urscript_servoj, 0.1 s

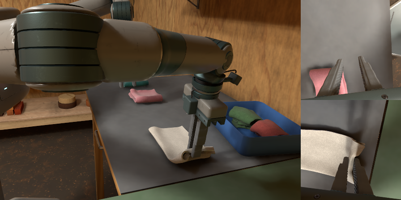R joints 102 35 -106 85 -73 78 29, 675 -198 844, -4 13 -99, 31 -94 -13, 13. L joints 114 38 -103 128 102 -81 16, 472 156 913, 7 2 -100, -95 -32 -7, 38. Torso joints 566. Base. Camera 544 -786 1203, 2 94 -35, 100 -1 3
servoj([1.7719, 0.6089, -1.8488, 1.4869, -1.2769, 1.3546, 0.5010]) # right
rq_move(230) # right
servoj([1.9906, 0.6700, -1.7983, 2.2405, 1.7785, -1.4224, 0.2720]) # left
rq_move(180) # left
set_torso([0.566])
set_base([0.000, 0.000, 0.0000])

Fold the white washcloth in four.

servoj([1.8078, 0.5757, -1.8470, 1.5068, -1.2745, 1.3864, 0.5565]) # right
set_base([0.000, 0.000, -0.0002])
